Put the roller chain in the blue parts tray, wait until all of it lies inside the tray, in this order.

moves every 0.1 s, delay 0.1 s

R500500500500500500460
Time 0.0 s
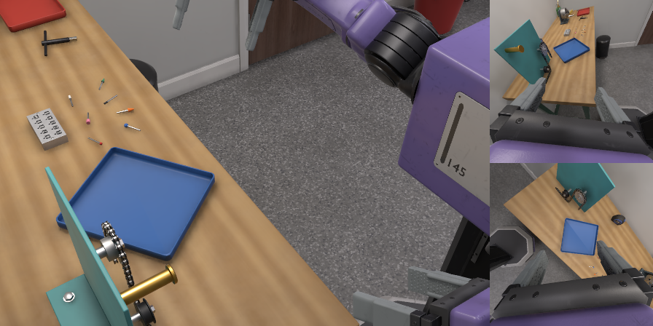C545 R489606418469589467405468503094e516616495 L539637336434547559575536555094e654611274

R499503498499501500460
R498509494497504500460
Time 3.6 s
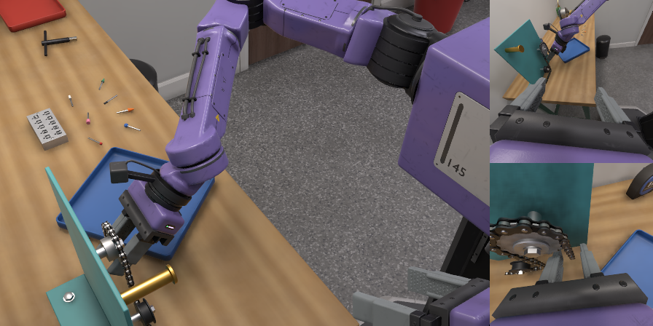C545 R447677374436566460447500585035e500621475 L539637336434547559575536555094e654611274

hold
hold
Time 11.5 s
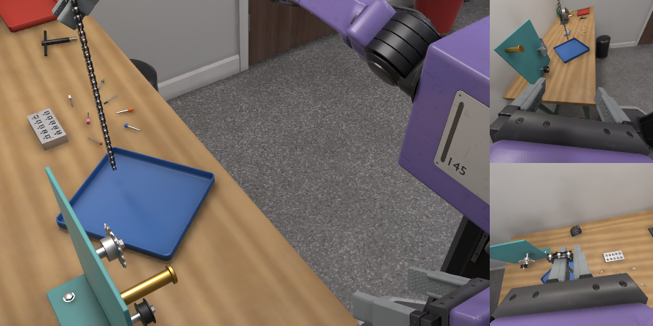C545 R435604428436566460447500585014e517620496 L539637336434547559575536555094e654611273

R501506500
R501513500
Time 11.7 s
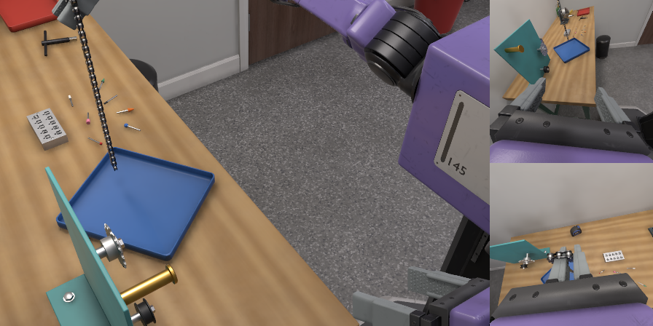C545 R435604428436566460447500585014e517620496 L539637336434547559575536555094e654611273

R500523500500500499500
R498530498
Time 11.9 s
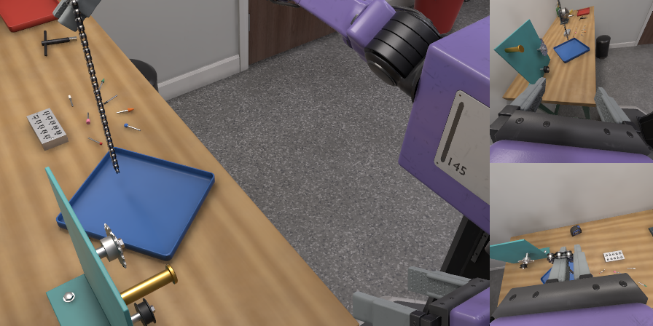C545 R435606428436566460447500585014e517620497 L539637336434547559575536555094e654611273

R496533493
R493534487
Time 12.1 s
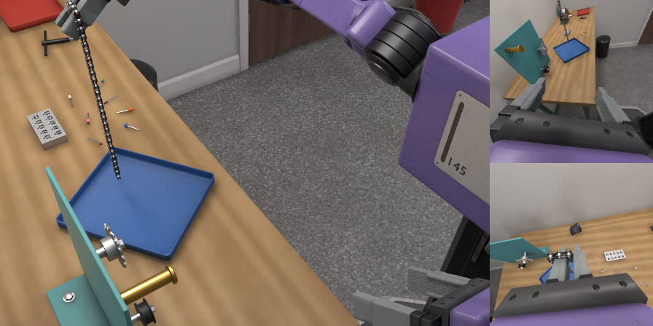C545 R435610428437567460447500585014e518622498 L539637336434547559575536555094e654611273

R491533479
R491533473
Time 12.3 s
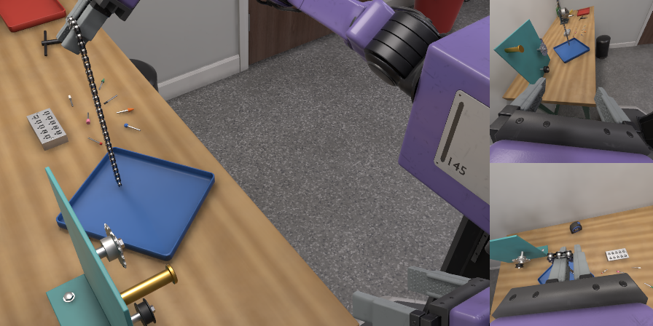C545 R434615426437567460447500585014e518624498 L539637336434547559575536555094e654611273

R496534468
R503535466500500499500
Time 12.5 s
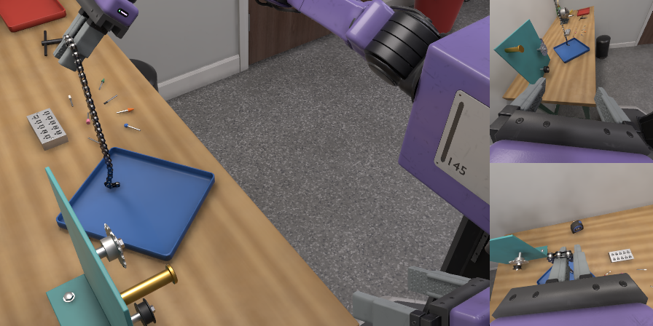C545 R432621423437567461447500585014e518624498 L539637336434547559575536555094e654611274

R511535467
R518536468
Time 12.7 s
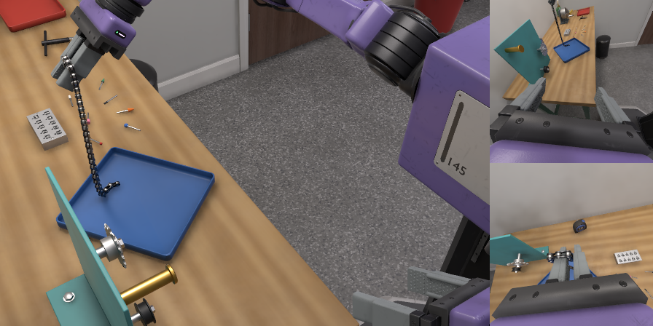C545 R432626417437567461447500585014e517623497 L539637336434547559575536555094e654611274

R523536471
R527538474501500499500
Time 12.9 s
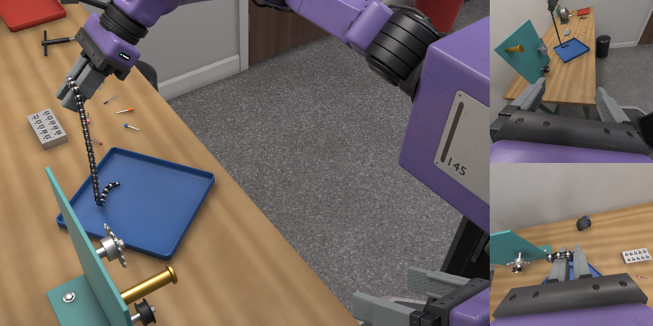C545 R434632412437567461447500585014e516623496 L539637336434547559575536555094e654611273

R530539480502500498500
R533540486503500496500
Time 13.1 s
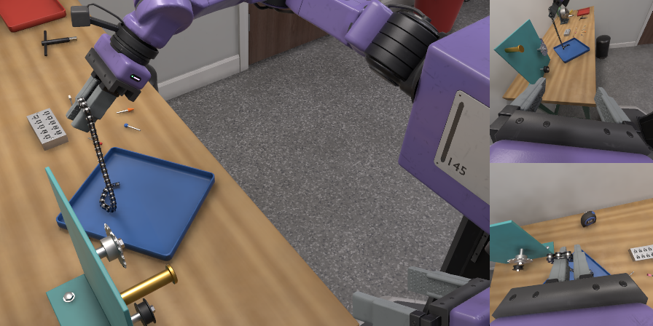C545 R438638407437567461447500585014e516624497 L539637336434547559575536555094e654611273

R535540494503500494500
R537540502504499493500
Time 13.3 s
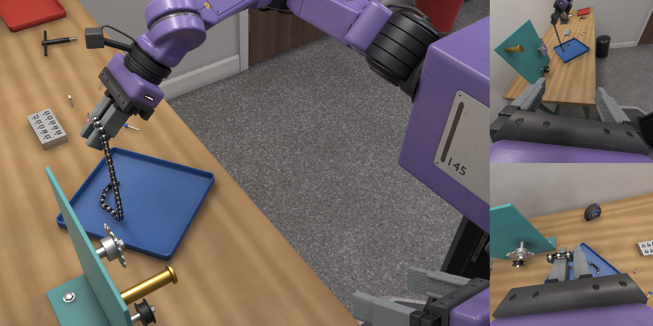C545 R441643405438568462448500585014e517625497 L539637336434547559575536555094e654611273

R537540510505499492500
R535540516505500492500
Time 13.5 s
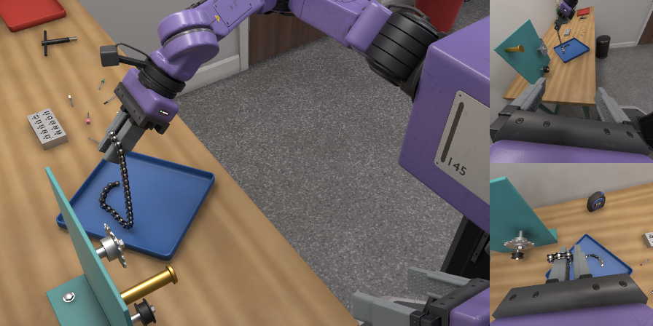C545 R448651404441572463447500585014e518627498 L539637336434547559575536555094e654611273

R531539523506500490500
R526539528507500489500
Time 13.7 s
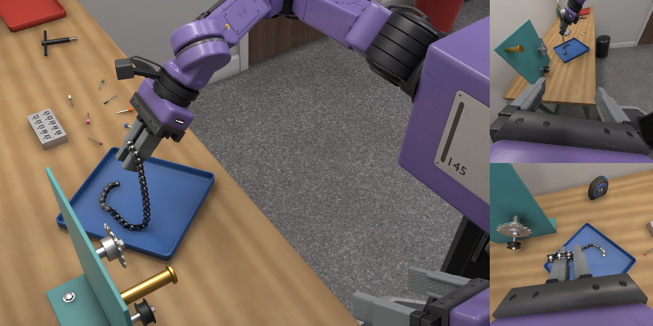C545 R454657406444575465447500585014e520630500 L539637336434547559575536555094e654611273

R518539533509500486500
R510539535511500483500
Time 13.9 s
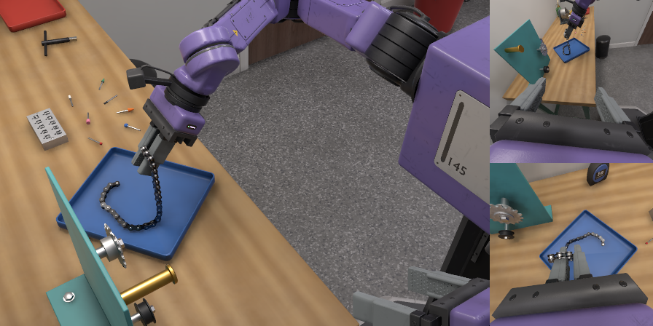C545 R459663410448579468447500585014e524634502 L539637336434547559575536555094e654611273

R501538534511500482500
R495535531511500482500
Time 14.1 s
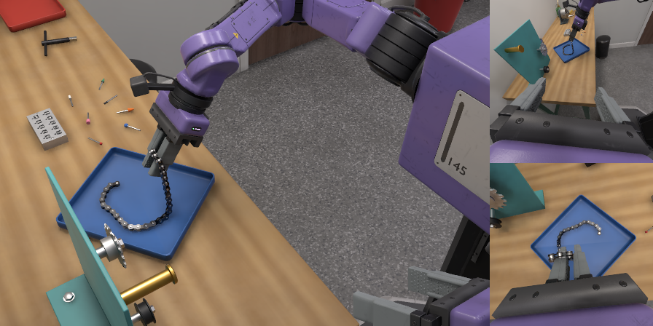C545 R461668414453583471447500585014e526636504 L539637336434547559575536555094e654611273

R489532527511500483500
R486528523510500485500
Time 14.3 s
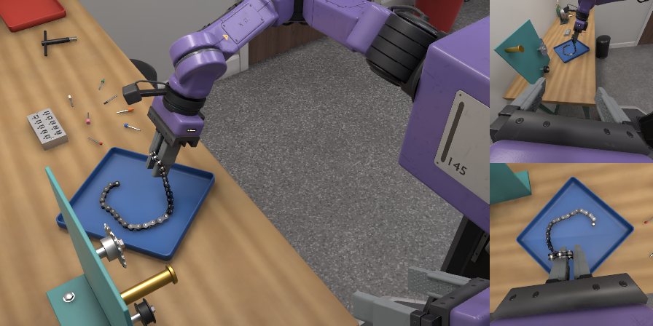C545 R461674420462589476447500585014e526635503 L539637336434547559575536555094e654611273

R486522518508500488500
R488517513506500491500
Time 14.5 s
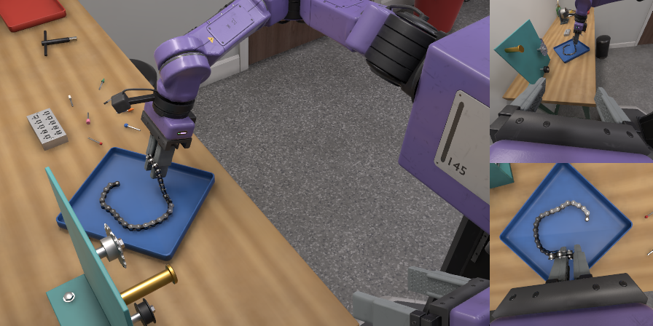C545 R458680425473595482447500585014e523633502 L539637336434547559575536555094e654611273

R493510508504500494500
hold
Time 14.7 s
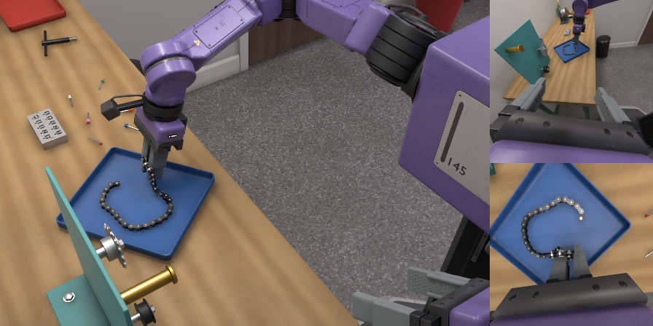C545 R456684427478597486447500585014e521631501 L539637336434547559575536555094e654611273

hold
hold
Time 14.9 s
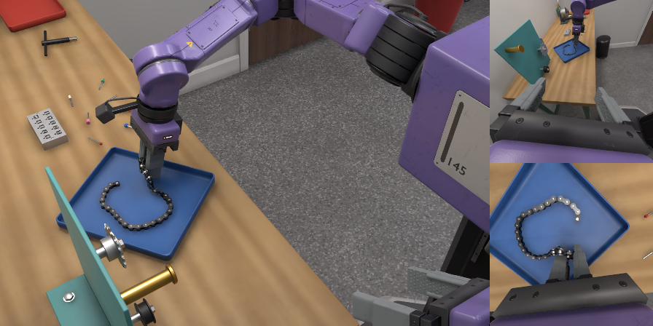C545 R456685428481597487447500585014e520630500 L539637336434547559575536555094e654611273

hold
hold
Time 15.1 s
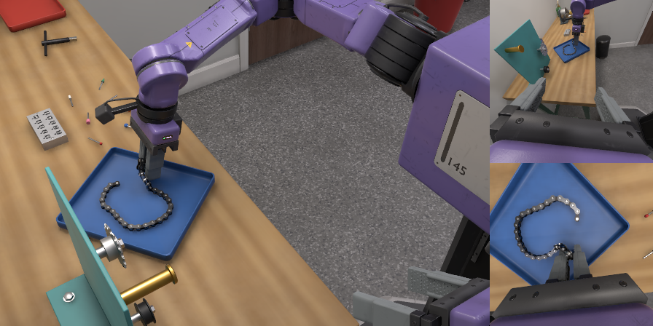C545 R456685428481597488447500585014e520630500 L539637336434547559575536555094e654611273

hold
hold
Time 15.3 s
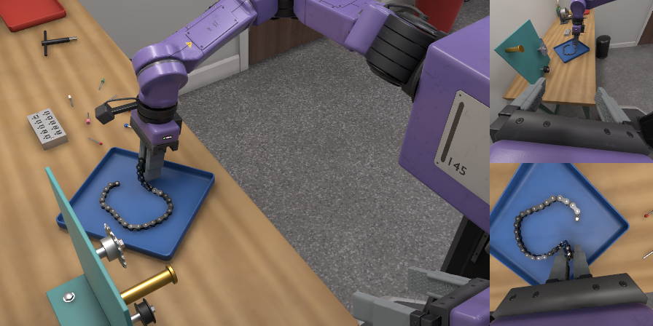C545 R456685428481597488447500585014e520630500 L539637336434547559575536555094e654611273

hold
R500500500500500500530
hold
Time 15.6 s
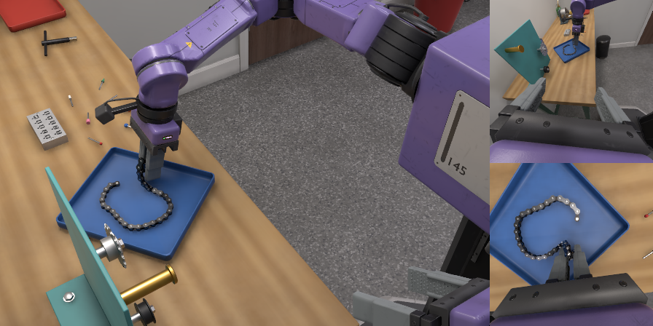C545 R456685428481597488447500585014e520630500 L539637336434547559575536555094e654611273

hold
hold
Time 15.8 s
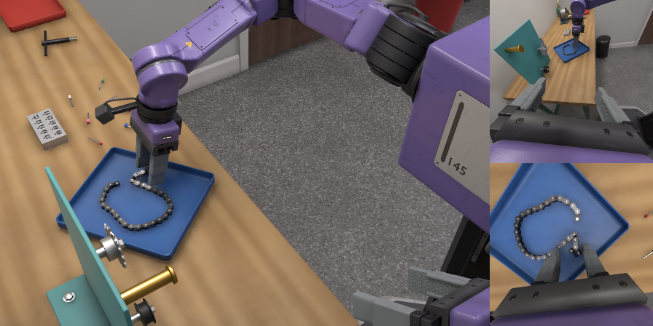C545 R456685428481597488447500585044e520630500 L539637336434547559575536555094e654611273

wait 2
R500497500
R501491501
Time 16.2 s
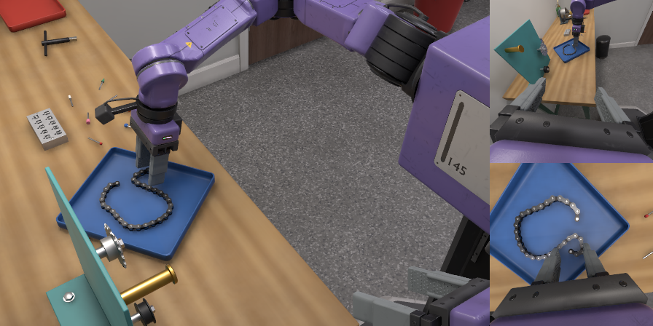C545 R456685428481597488447500585044e520630500 L539637336434547559575536555094e654611273

R503480502
R506466504
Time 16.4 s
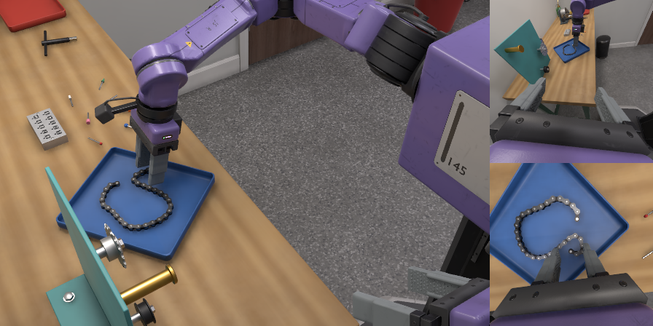C545 R456684428481597488447500585044e520630500 L539637336434547559575536555094e654611273

R507456505498500503500
R508452505495500508500
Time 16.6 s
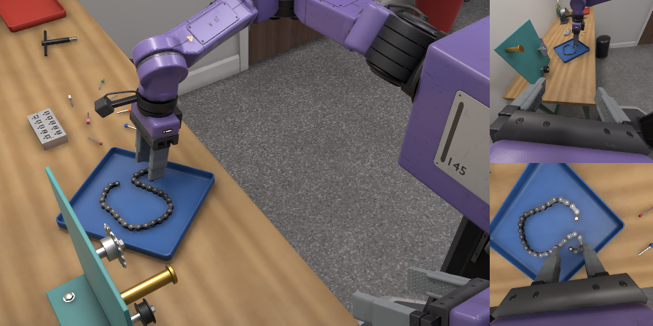C545 R456680429481597488447500585044e520631500 L539637336434547559575536555094e654611273

R509452505492500514500
R510454506489500517500e530523517
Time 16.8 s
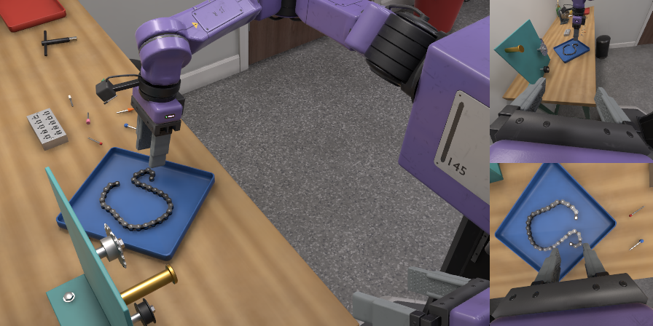C545 R457673430478597486447500585044e522632501 L539637336434547559575536555094e654611273

R511454507488500519500
R512455509487501520500
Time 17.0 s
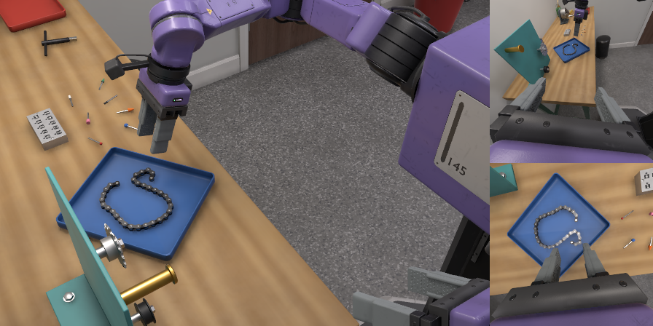C545 R459665430470593481447500585044e527636504 L539637336434547559575536555094e654611273

R512459508489500518500
R510467506491500515500
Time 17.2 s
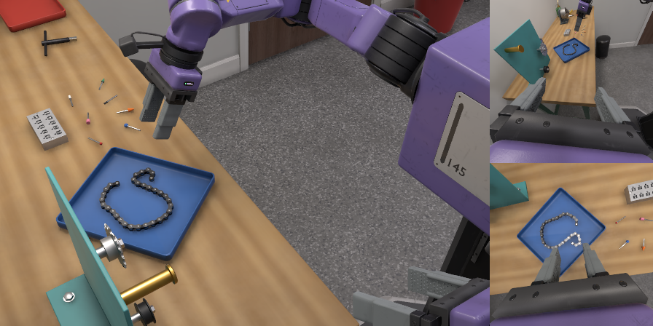C545 R461658432460588475447500585044e532640506 L539637336434547559575536555094e654611274

R507478504494500510500
R503488502
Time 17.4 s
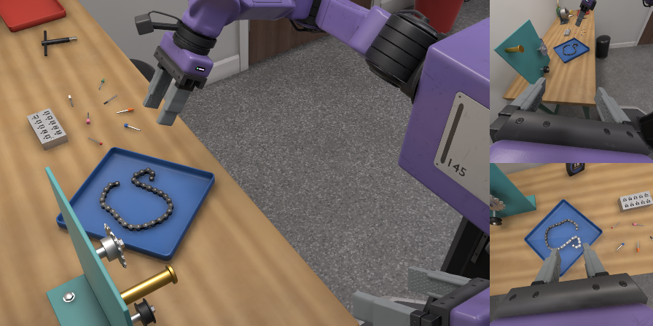C545 R463652433452582470447500585044e537644508 L539637336434547559575536555094e654611274

hold
hold
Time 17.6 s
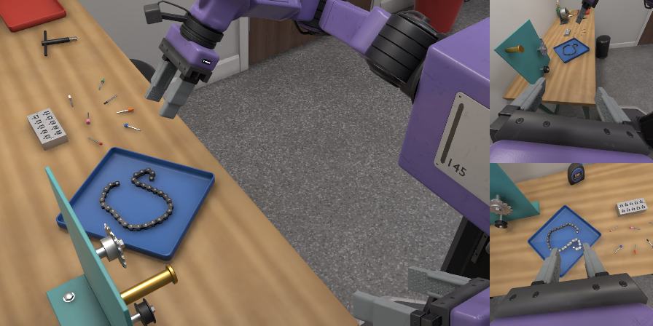C545 R463649433448579468447500585044e539646508 L539637336434547559575536555094e654611274

hold
hold
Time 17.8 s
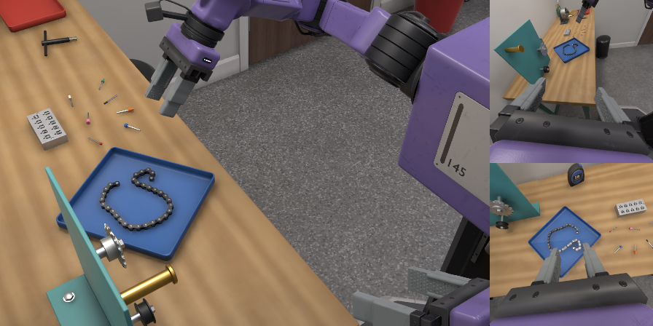C545 R463649434448579468447500585044e539646508 L539637336434547559575536555094e654611274

hold
hold
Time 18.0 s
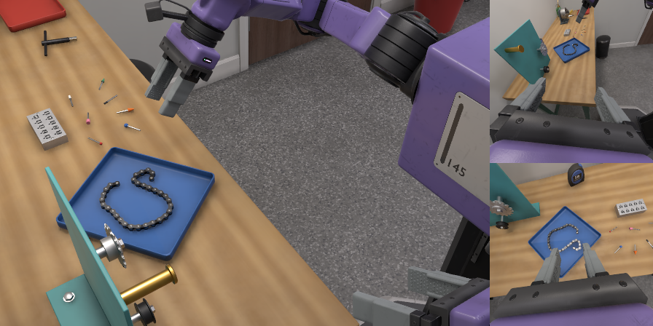C545 R463649434448579467447500585044e539646508 L539637336434547559575536555094e654611274

hold
hold
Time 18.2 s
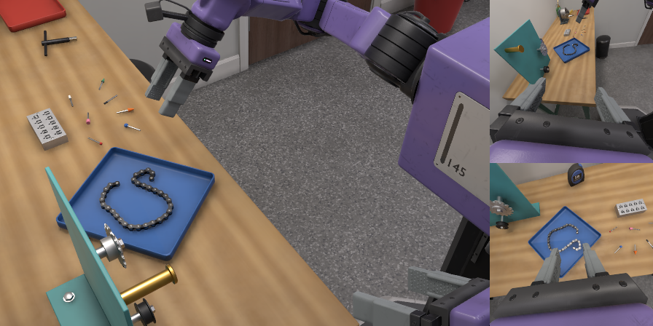C545 R463649434448579467447500585044e539646508 L539637336434547559575536555094e654611274

hold
hold
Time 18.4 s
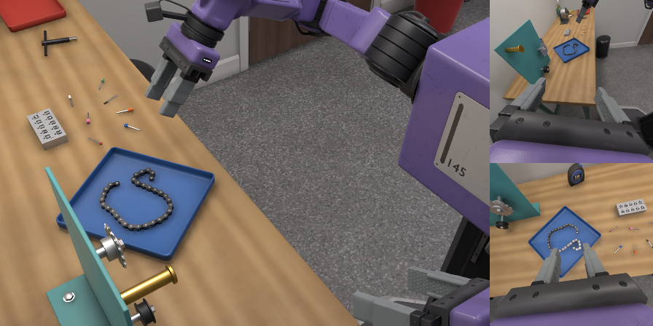C545 R463649434448579468447500585044e539646508 L539637336434547559575536555094e654611274

hold
hold
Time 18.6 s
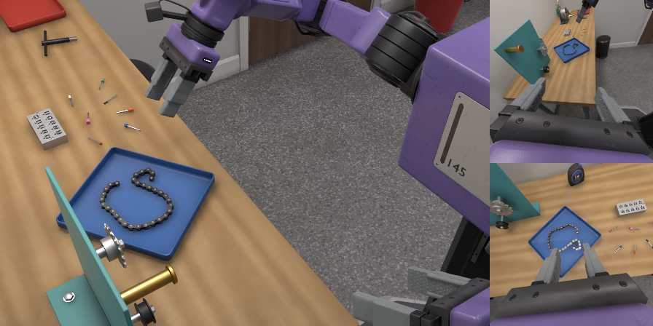C545 R463649434448579468447500585044e539646508 L539637336434547559575536555094e654611274

hold
hold
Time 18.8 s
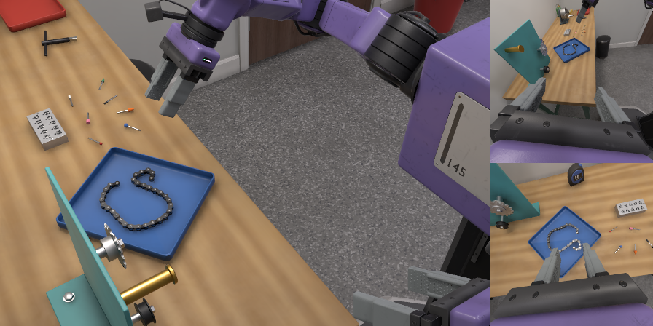C545 R463649434448579468447500585044e539646508 L539637336434547559575536555094e654611274

hold
hold
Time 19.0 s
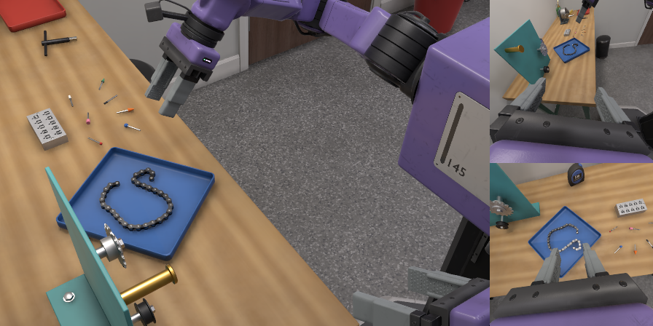C545 R463649434448579468447500585044e539646508 L539637336434547559575536555094e654611274

done
